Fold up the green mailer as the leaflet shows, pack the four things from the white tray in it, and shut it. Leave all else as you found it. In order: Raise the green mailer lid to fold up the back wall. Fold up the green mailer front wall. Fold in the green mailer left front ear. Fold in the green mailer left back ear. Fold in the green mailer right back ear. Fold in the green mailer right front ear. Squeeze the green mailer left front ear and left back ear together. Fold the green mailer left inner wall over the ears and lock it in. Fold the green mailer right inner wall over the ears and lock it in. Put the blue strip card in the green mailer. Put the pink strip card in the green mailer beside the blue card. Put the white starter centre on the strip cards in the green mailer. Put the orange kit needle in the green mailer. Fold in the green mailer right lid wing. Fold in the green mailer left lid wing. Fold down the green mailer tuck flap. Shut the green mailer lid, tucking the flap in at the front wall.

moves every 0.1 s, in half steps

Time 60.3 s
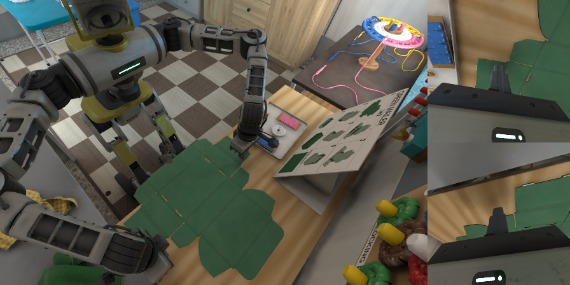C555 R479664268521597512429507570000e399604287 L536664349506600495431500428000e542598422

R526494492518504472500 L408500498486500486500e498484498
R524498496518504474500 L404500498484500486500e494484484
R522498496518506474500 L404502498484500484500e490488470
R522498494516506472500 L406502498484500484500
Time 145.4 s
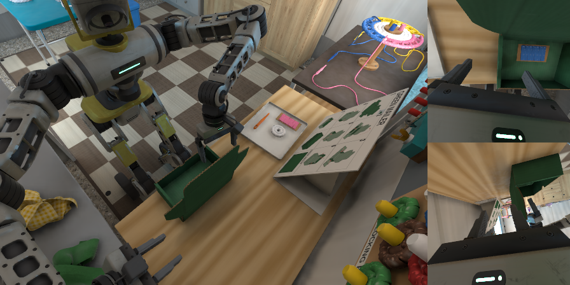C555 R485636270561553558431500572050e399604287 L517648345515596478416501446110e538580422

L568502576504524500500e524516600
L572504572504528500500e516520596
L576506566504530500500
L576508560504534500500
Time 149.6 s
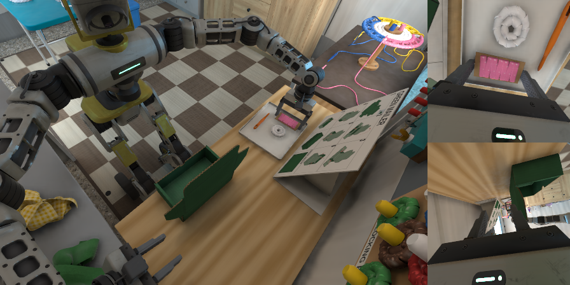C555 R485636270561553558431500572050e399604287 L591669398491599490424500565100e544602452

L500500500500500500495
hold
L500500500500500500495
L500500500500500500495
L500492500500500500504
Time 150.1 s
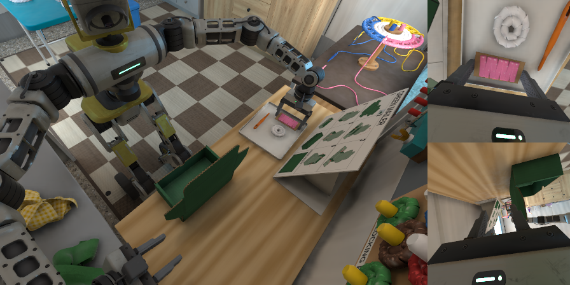C555 R485636270561553558431500572050e399604287 L591669398491599490424500565099e544602452

L500480500
L496466498500498500500
L490452492500494500500e496474508
L474452482500486500500
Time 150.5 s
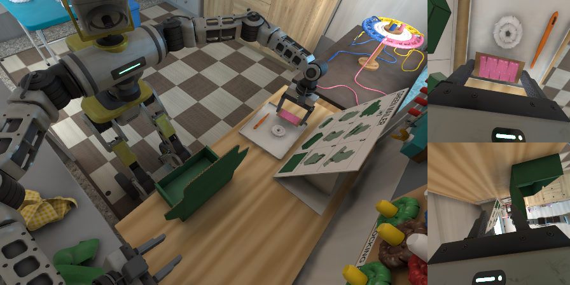C555 R485636270561553558431500572050e399604287 L590660397491599489422500562099e543598453

L454468472500474500500
L442484464500466500500
L436488460500464500500
L436488460500464502500
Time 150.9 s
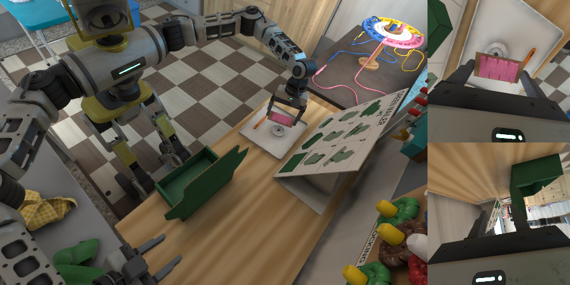C555 R485636270561553558431500572050e399604287 L576656389495599488409500541099e542595457

L436490460498464502500e498486502
L436490460498464500500
L436488460500464500500
L436488460500464502500
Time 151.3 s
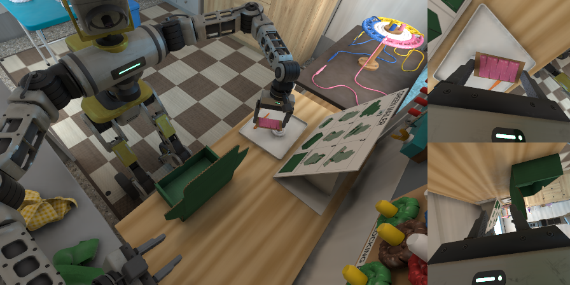C555 R485636270561553558431500572050e399604287 L562654380498599486401500514099e542592457

L436490460500464502500
L436490460500464500500e500478476
L438488460500464500500
L436488462500464502500
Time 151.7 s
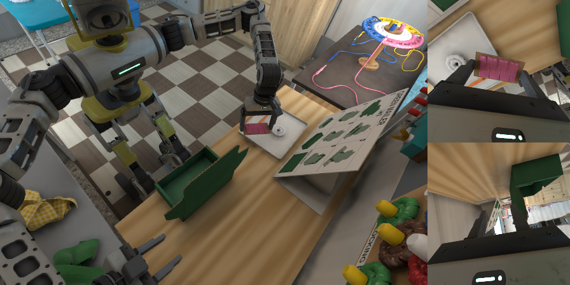C555 R485636270561553558431500572050e399604287 L548651371502599486401500487099e542588451

L436490460500464502500
L434490458500464500500
L430490454500464500500
L426490448500466500500e492472434
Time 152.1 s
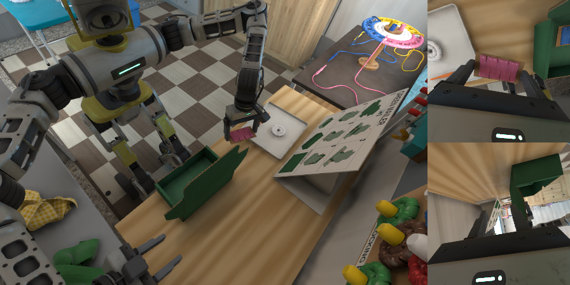C555 R485636270561553558431500572050e399604287 L533649362506599488408500460099e542584441

L420492444500468500500e486468424
L418494440498472502500e480474418
L420498436498476502500
L422500434500480500500
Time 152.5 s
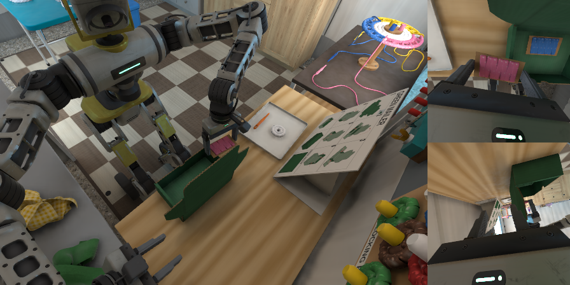C555 R485636270561553558431500572050e399604287 L517648350508599488417500444099e537579422

L420500434500484500500
L422500434498486500500e456492414
L424500436498488500500e450492418
L432508442500490500500e454502428
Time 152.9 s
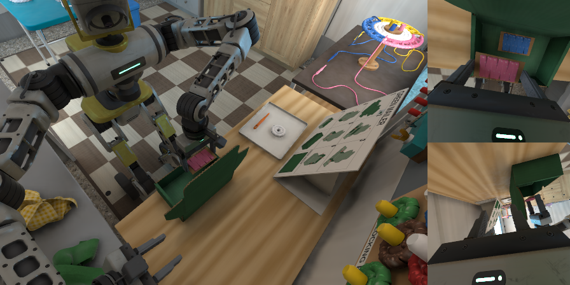C555 R485636270561553558431500572050e399604287 L500648335509599489424500435099e528577403

L446522454500490502500e462512442
L466542470
L484564488498498500500
L496570496
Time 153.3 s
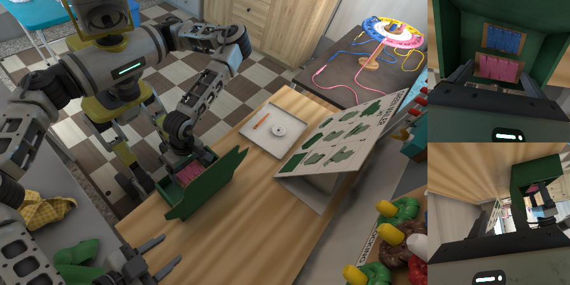C555 R485636270561553558431500572050e399604287 L491660328509599490427500431099e522582393

L500560500
L500544500
L500530500
L500516500
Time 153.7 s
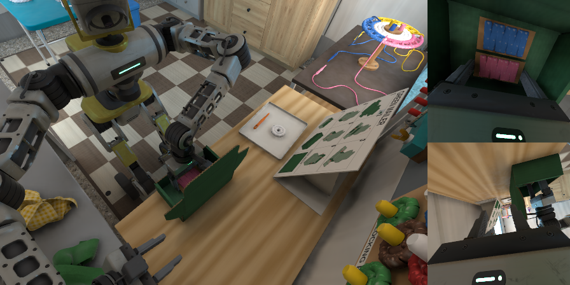C555 R485636270561553558431500572050e399604287 L491669328509599490427500432099e522588391

hold
L500502500
hold
hold
hold
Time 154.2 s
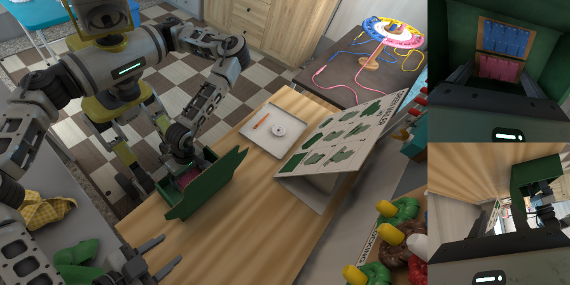C555 R485636270561553558431500572050e399604287 L491669328509599489427500432099e522588390

L502500500500500500511
hold
hold
hold
L500494502
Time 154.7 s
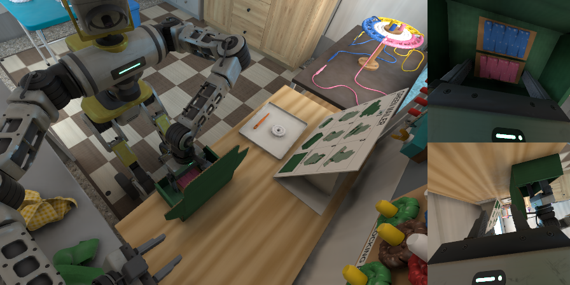C555 R485636270561553558431500572050e399604287 L491669328509599489427500432110e522588391

L500482502e496482502
L498460500
L498436500
L504426502
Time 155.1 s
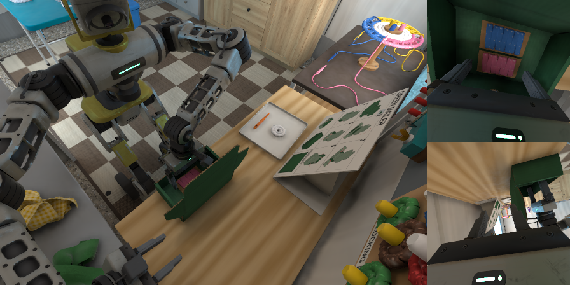C555 R485636270561553558431500572050e399604287 L491660328509599489427500432110e522583392

L510430508
L526446522
L548470540e530480550
L564490554e540486566
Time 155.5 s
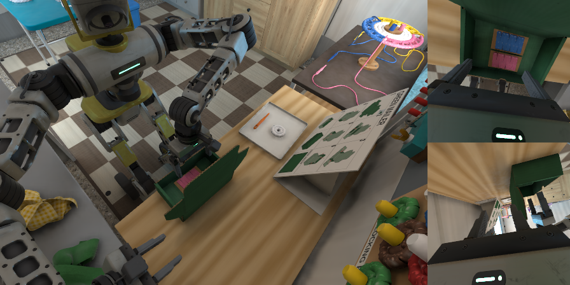C555 R485636270561553558431500572050e399604287 L497649333509599489427500432110e526577400

L572498562
L576500566500500498500
L578500566
L578500564e530504584
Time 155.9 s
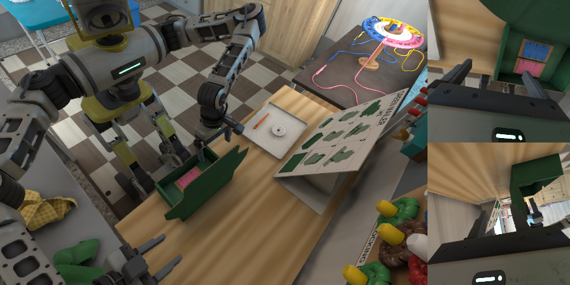C555 R485636270561553558431500572050e399604287 L514648347510599489427500432110e536578418

L580502562498500498500e524506584
L582504560e520512582
L582508558
L584510556500500498500
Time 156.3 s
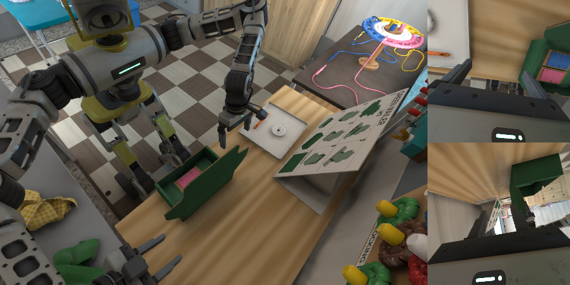C555 R485636270561553558431500572050e399604287 L532649361511599488427499432110e540580437

L586512554498500496500
L586514552
L586514550498498498500e500520556
L588514550498498496500e496514552
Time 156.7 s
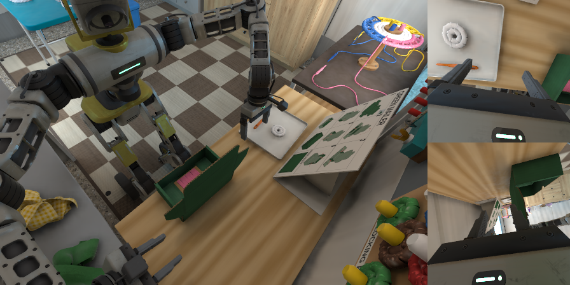C555 R485636270561553558431500572050e399604287 L549652371512598486427500432110e541586451

L588514550498500496500
L582514548498500498500
L576514544498500498500
L560510534498500496500
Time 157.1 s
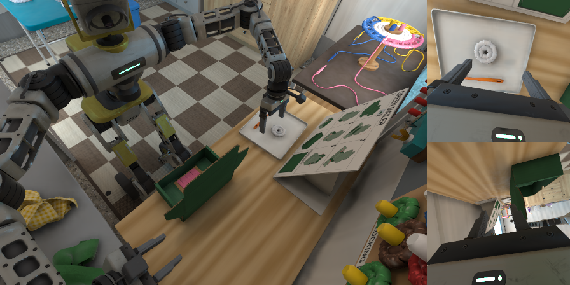C555 R485636270561553558431500572050e399604287 L570655383514598484427499432110e541590460

L538506522
L520502512
L510500504
hold
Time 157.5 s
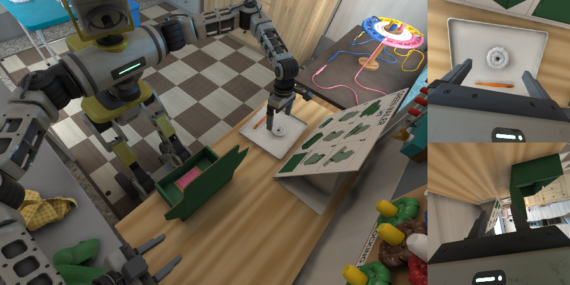C555 R485636270561553558431500572050e399604287 L575656387515597484427500432110e541592462

hold
hold
L502510498500500500461
L506520494
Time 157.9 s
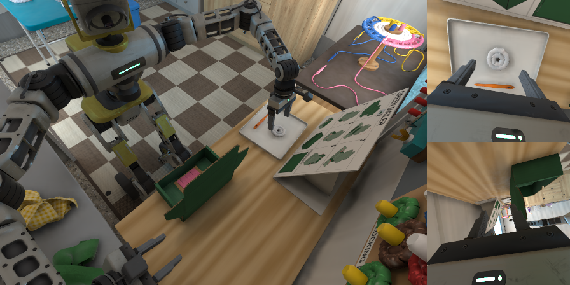C555 R485636270561553558431500572050e399604287 L576657386515597484427500432096e541592461

L512532490e506502480
L514540488
L510538492
L504530496
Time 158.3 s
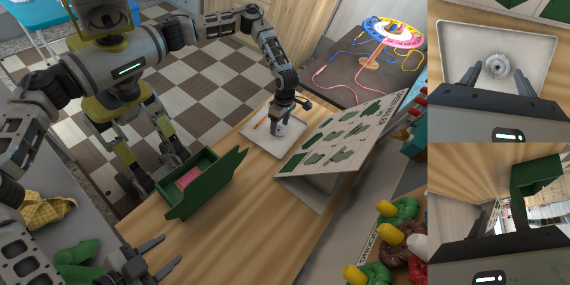C555 R485636270561553558431500572050e399604287 L578666384515598484427500432071e542594457

L502522498
L500518500
L500512500
L500504500
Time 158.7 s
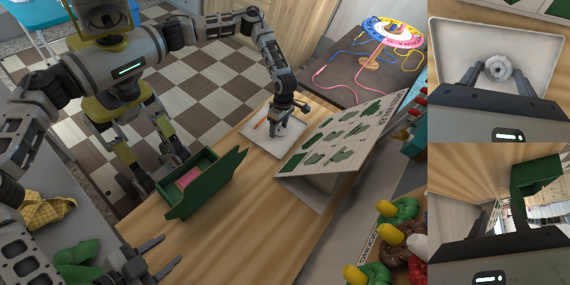C555 R485636270561553558431500572050e399604287 L578669384515597484427500432071e542595456

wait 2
L500500500500500500496
hold
L500500500500500500496
hold
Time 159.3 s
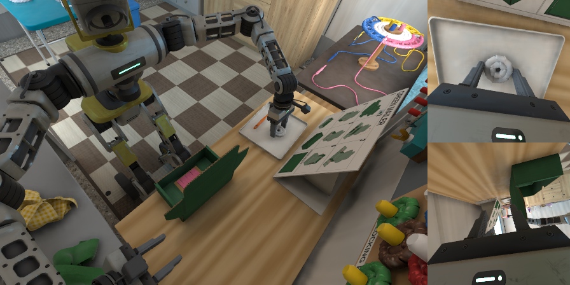C555 R485636270561553558431500572050e399604287 L578669384515597484427500432063e542595456

L500500500500500500496
hold
L500500500500500500496
hold
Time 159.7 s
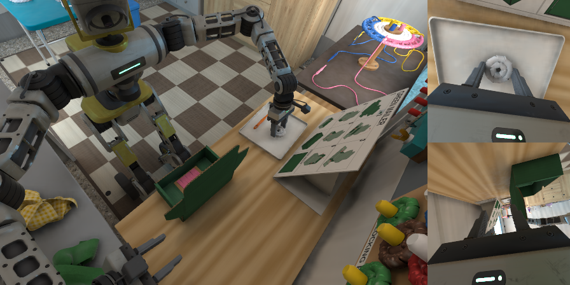C555 R485636270561553558431500572050e399604287 L578669384515597484427500432057e542595456

L500500500500500500496
hold
hold
L500500500500500500496
L500492500
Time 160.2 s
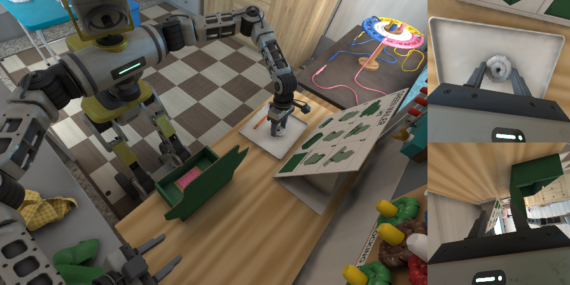C555 R485636270561553558431500572050e399604287 L578669384515598484427500432053e542595456

L500480500500500500496
L494464498
L486452494500500500496
L468450484e496476500
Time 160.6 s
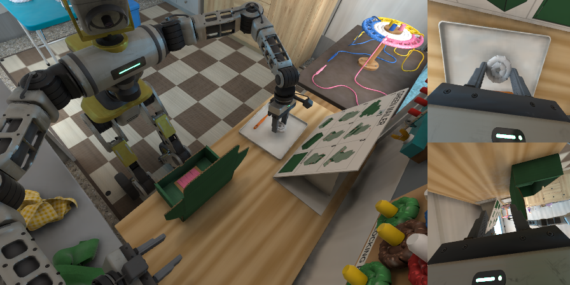C555 R485636270561553558431500572050e399604287 L576660383515597483427500431051e542593458

L442464470e498478492
L422476460500500500496e500482484
L410482456e500478476
L406482454e500476466
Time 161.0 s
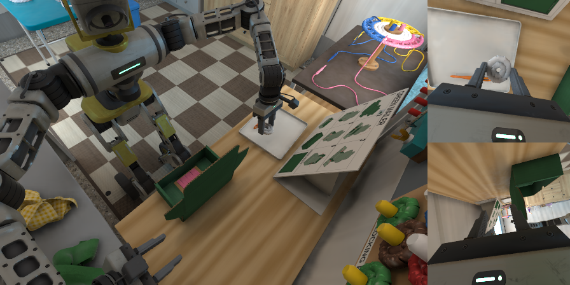C555 R485636270561553558431500572050e399604287 L558654374516597484427500431050e541588455

L406482452e500476460
L408480452500500502496e500476452
L408482452e498476446
L412484446e494474434
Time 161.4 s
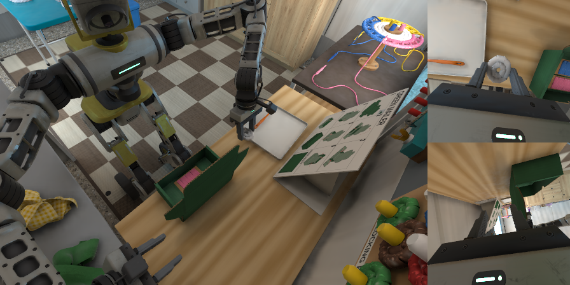C555 R485636270561553558431500572050e399604287 L538650363515598484427500431049e541582444

L416486440e490476424
L420488432e484480416
L426494426e478484410
L432496420
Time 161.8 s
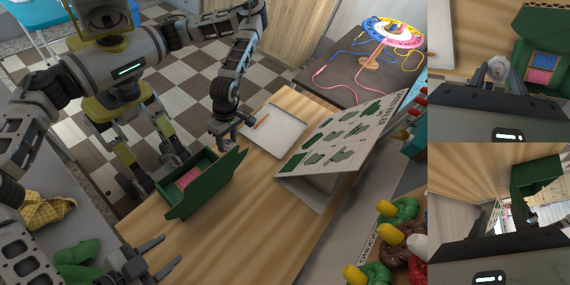C555 R485636270561553558431500572050e399604287 L522648350515598484427500431049e537578425

L438498416
L440500412
L440502412e454504410
L444504418e452508418
